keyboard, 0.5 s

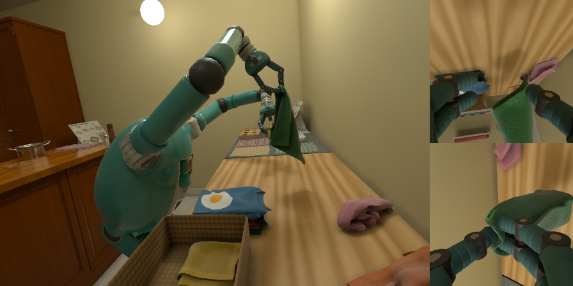R 222 -11 827, 55 82 -15, -81 57 17, 0, tips 0 -12 145, 12 4 147, -12 3 147. L 252 167 1077, -5 70 -71, 96 -16 -23, 50, tips 0 34 145, 12 -33 147, -12 -33 147. Base. Camera 1156, -2 18 98, 99 12 0

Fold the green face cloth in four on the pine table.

R> d4 f6 s6 k15 q2 j6
